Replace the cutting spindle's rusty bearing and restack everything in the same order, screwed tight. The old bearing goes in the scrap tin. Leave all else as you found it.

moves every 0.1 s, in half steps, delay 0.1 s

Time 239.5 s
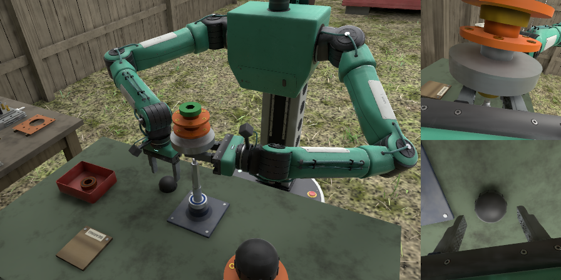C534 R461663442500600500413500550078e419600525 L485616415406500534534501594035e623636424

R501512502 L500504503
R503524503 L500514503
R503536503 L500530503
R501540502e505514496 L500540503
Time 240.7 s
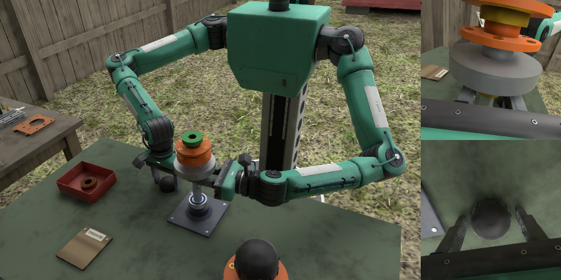C534 R461675442500600499413500550074e420605525 L485637415406500534534500594035e622648431

R501496502500500500460 L503548503
R501496502500500500490 L503546503
R501496502500500500490 L501544504
R501498502500500500490 L501538504
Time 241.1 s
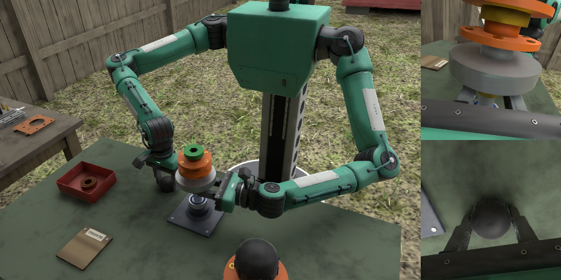C534 R461674443500600500413500550057e420605525 L485648415406500534534500594035e621652435

L501530504
L501520504
L501514504
L501508504
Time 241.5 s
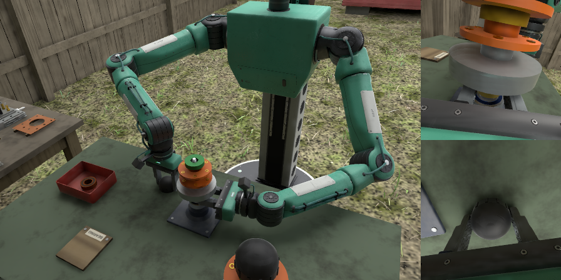C534 R461675442500600500413500550057e420605524 L485656415406500534534500594035e620656438

L501502504
hold
hold
L501496502500500500500
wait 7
R501482502 L501496502500500500531
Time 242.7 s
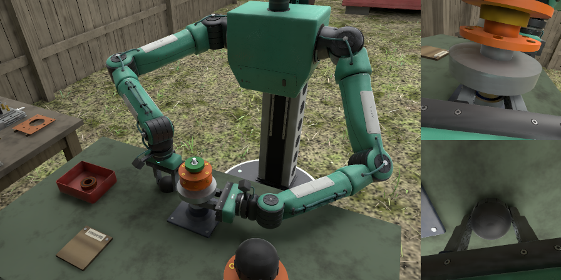C534 R461675443500600500413500550057e420605524 L485657415406500534534500594035e620657438

R501462502 L501498502
R501432502
R501410502 L504500502
R500394500 L514500498
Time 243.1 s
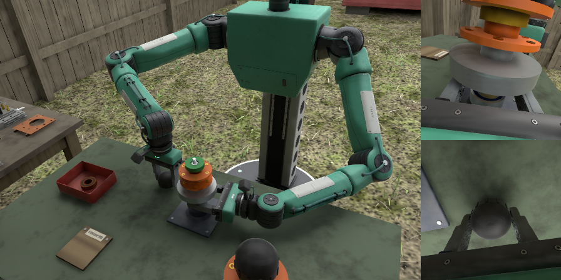C534 R461670443500600500413500550057e420602525 L485657415406500534534500594066e620657438

R498390501e497446497 L529502493
R501388502 L551502485
R503388500 L568498478
R506390498500492500500 L579496471
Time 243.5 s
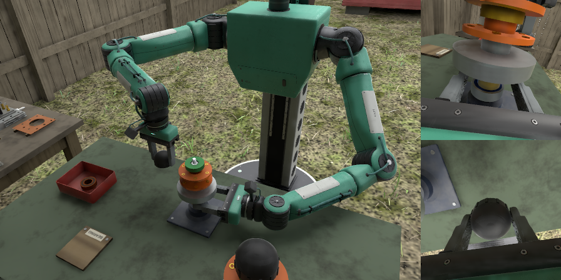C534 R461646443500600500413500550057e419591525 L491658413406500534534500594066e624657439

R511392491500482500500 L581496472
R525404473500470500500e527454461 L581490472
R543422455500462500500e541458443 L578482474
R560450438500458500500e556472425 L576472474
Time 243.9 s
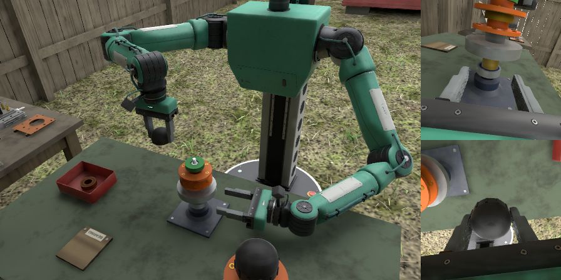C534 R463624440500600500408500539057e421582521 L507657407406500534534500594066e636655440

R569474427498458501500e565486419 L571464475
R571490423498456501500e571494420 L568458475
R567498428497456500500e572498424 L564458479
R557504440499456498500e564502439 L549464484
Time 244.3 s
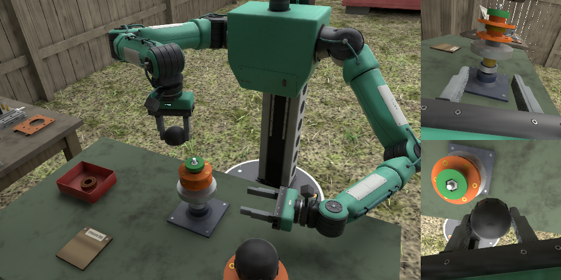C534 R476617425500600500400500509057e434577506 L522650402406500534534500594066e648650440

R543510455497460500500 L532474491
R528514471497466500500 L514484498
R518516481500476500500 L504492502
R509510492500486500500 L500498503
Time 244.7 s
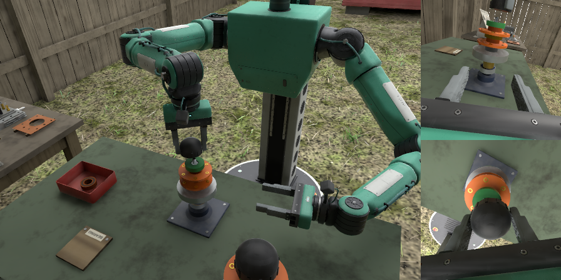C534 R486619415500600500402500480057e444578496 L530645399406500534534500594066e653646440

hold
hold
hold
R500498503
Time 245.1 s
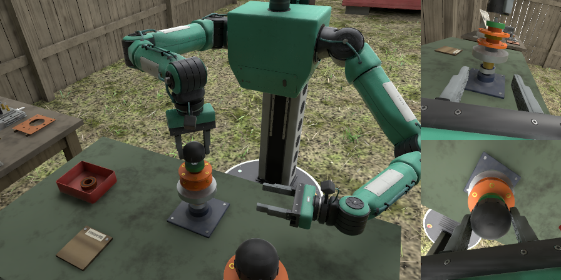C534 R487621413500600500403500474057e446579495 L530645399406500534534500594066e653647440

hold
L497500503
R498498504
hold
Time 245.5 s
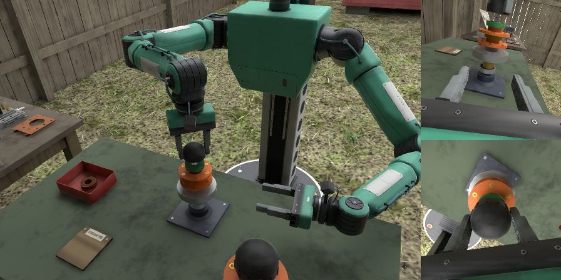C534 R487621413500600500403500474057e446579495 L530645399406500534534500594066e653647440

hold
hold
R500504503
R500510503
R500514503
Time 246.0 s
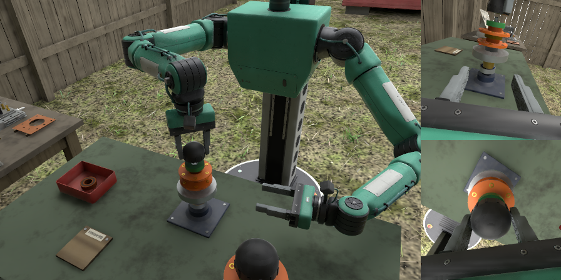C534 R487621413500600500403500474057e446579495 L530645399406500534534500594066e653647440

R497512503
R498512504
R500510503
R500506503
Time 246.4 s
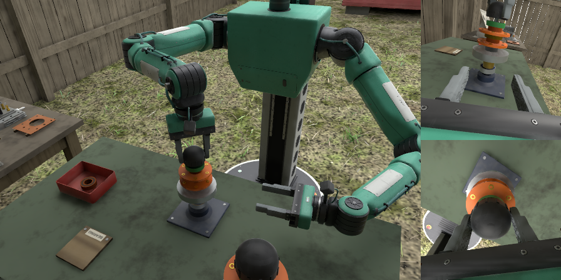C534 R487624413500600500403500474057e445581495 L530645399406500534534500594066e653647440

hold
hold
R498504504500522500500
R498504504500550500500
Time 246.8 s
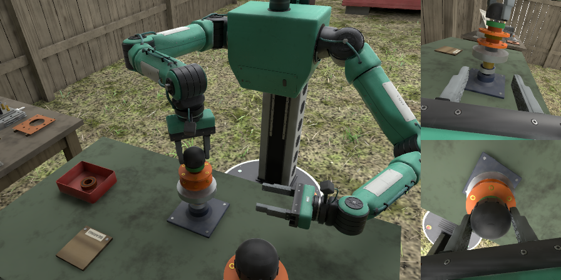C534 R487625413500600500403500474057e445581495 L530645399406500534534500594066e653647440

R498504504500580500500e502498499
R500504503500602500500
R500504503500612500500
R500504503500616500500e503500497
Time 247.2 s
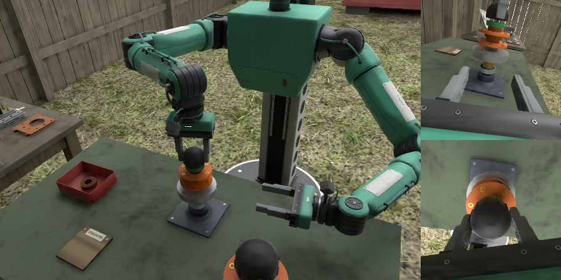C534 R487625413500600500403500525057e445580495 L530645399406500534534500594066e653647440

R501504504500616500500
R501504504500616500500
R501504504502616499500e503500497
R501504504502616499500
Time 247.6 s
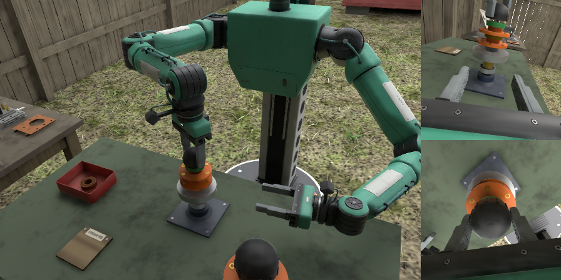C534 R487625413500600499452501588057e445580495 L530645399406500534534500594066e653647440

R500504503502616499500
R500504503502616499500e505502496
R500504503502616499500
R500504503502616499500e505498496
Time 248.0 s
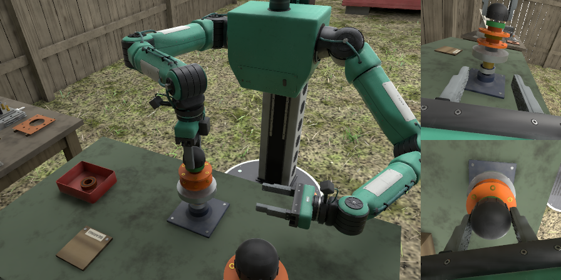C534 R487625413500600499531501595057e445579495 L530645399406500534534500594066e653647440

R500504503502616499500
R500504503502616499500e505498496
R500504503502616499500
R500504503502616499500e503498500
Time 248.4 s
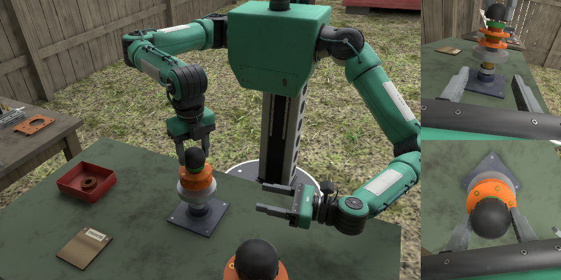C534 R487625413499600499586501551057e445578495 L530645399406500534534500594066e653647440

R500504503502616499500
R500504503500616497500e502500499
R500504503500616497500
R500504503500616497500e502498499
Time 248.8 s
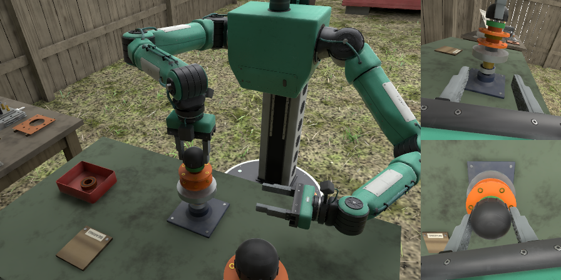C534 R487625413499600500592501462057e445577496 L530645399406500534534500594066e653647440

R500504503500616497500
R500504503499616498500
R500504503499616498500e502496499
R500504503499616498500
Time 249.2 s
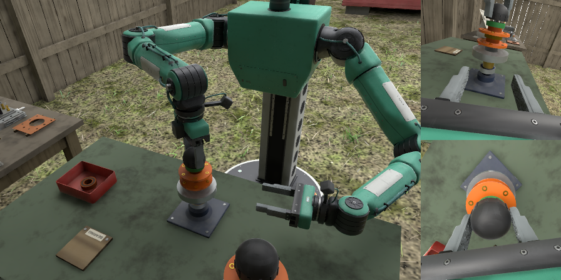C534 R487625413499600500535500406057e446576496 L530645399406500534534500594066e653647440

R500504503499616498500
R500504503500612500500e503496500
R498504504500592500500
R498504504500566500515
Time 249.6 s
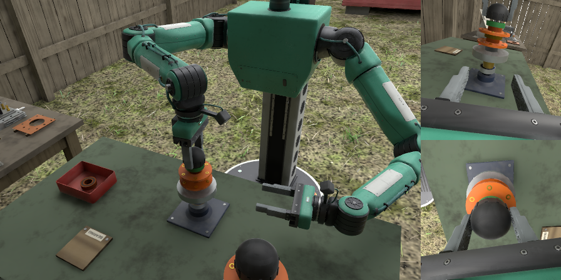C534 R487625413500600500457500410057e446574496 L530645399406500534534500594066e653647440

R498504504500516500500
R500504503499468498500
R500498503499426498500e503506495
R500498503500400500500
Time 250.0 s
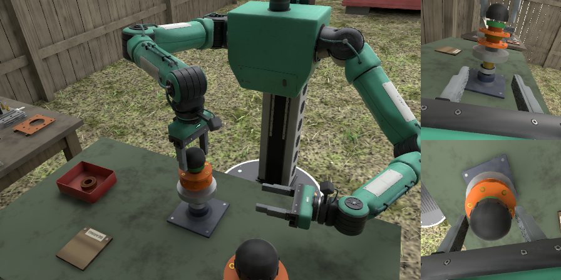C534 R487626413500600500443500418072e445574496 L530645399406500534534500594066e653647440

R500496503498388501500
R500498503500384500500e503510497 L500498503
R498498504499384498500
R500498503499384498500
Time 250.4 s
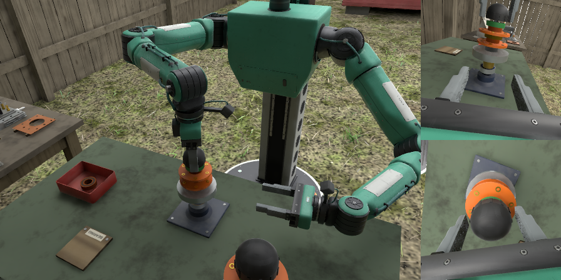C534 R487626413500600500504500400072e445575496 L530645399406500534534500594066e653647440

R500500503500386500500e505506496
R500500503500386500500
R500498503498386501500
R500498503500386500500e505506496
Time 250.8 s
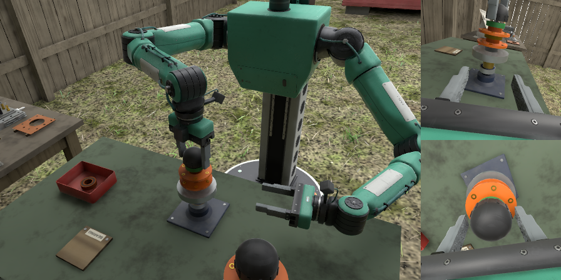C534 R487626413500600500577500436072e445577496 L530645399406500534534500594066e653647440

R500498503500386500500
R500498503499384498500
R498500504499386498500e502510496
R498498504498386501500
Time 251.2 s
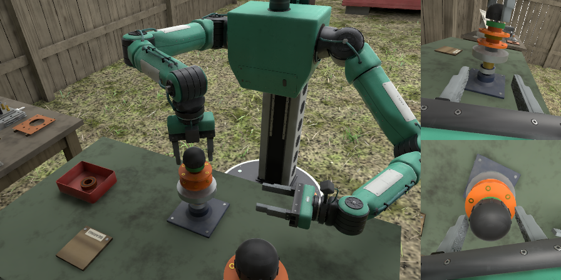C534 R487626413500600500597500522072e445578495 L530645399406500534534500594066e653647440

R500498503498386501500
R500498503500384500500e505508496
R498498501500384500500
R500498503499386498500e503502497
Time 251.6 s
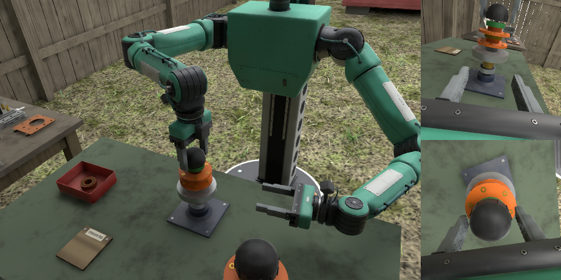C534 R487626413500600500550500587072e445579495 L530645399406500534534500594066e653647440

R500500503499386498500
R498498504498386501500
R500498503498384501500e503508497
R500498503500386500500
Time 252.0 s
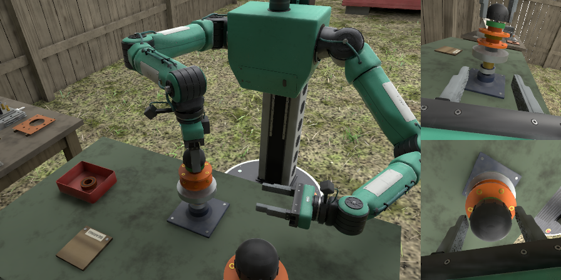C534 R487626413500600500470500596072e445580495 L530645399406500534534500594066e653647440

R500498503499386498500e502502499
R500500503499386498500
R500498503500384500500
R500498503500388500500e506504495
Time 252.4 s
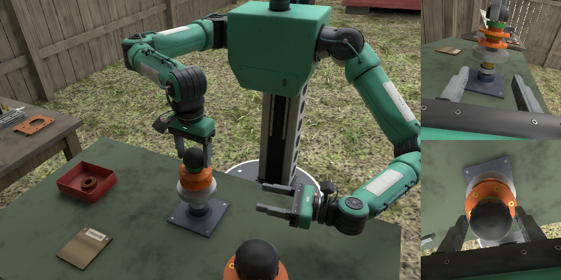C534 R487626413500600500415500553072e445581495 L530645399406500534534500594066e653647440

R500498503497408500500
R498498504497434500500
R498498504500464500500
hold
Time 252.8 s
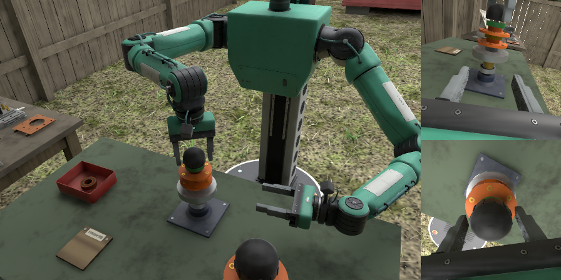C534 R487626413500600499402500479072e445582495 L530645399406500534534500594066e653647440

R501498502500498500500
hold
R500498503500504500460
R498498504500524500460
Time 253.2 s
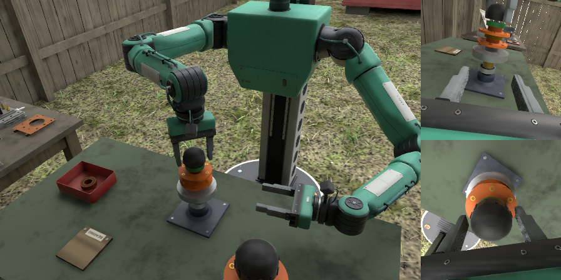C534 R487626413500600500404500473072e445582495 L530645399406500534534500594066e653647440

R498498504500548500460
R500498503500578500490e501496502
R500498503500600500490
R500498503500612500490
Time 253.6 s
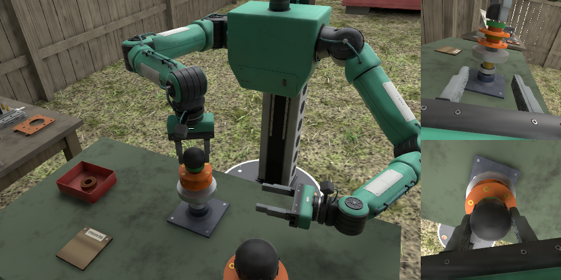C534 R487626413500600500400500496056e445581495 L530645399406500534534500594066e653647440

R500498503500614500500e503500497
R500498503500614500500
R500498503500616500500e505496496
R500498503500616500500
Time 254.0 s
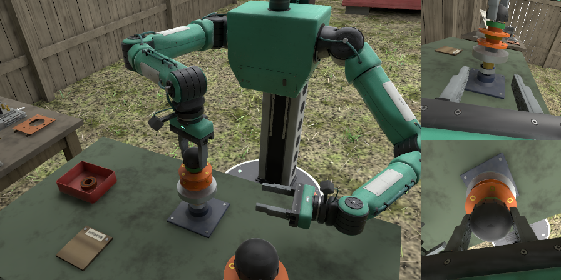C534 R487626413500600500434500576056e445581495 L530645399406500534534500594066e653646440

R500498503500616500500e505496496
R500498503500614500500
R500498503502614499500e503494500
R500498503502614499500
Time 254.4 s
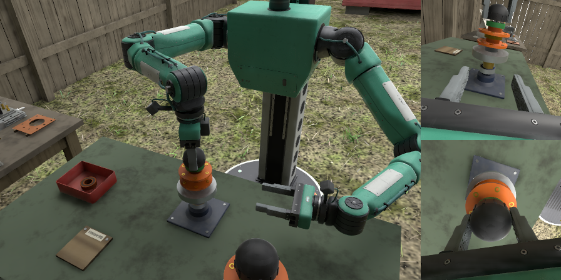C534 R487626413500600499511501599056e445580495 L530645399406500534534500594066e653646440

R500498503502614499500
R500498503502614499500e506496495
R500498503502616499500
R500498503502616499500
